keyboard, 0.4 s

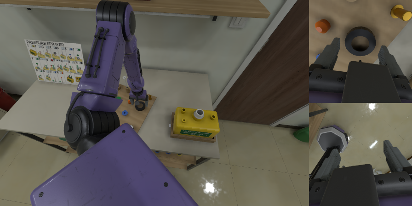R 652 282 -250, 0 100 0, 67 0 -74, 94. L -98 699 468, 0 100 -1, 99 0 -15, 85. Base. Head 48 56. Camera 747, 0 83 56, 100 0 0

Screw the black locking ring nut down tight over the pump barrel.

L> f16
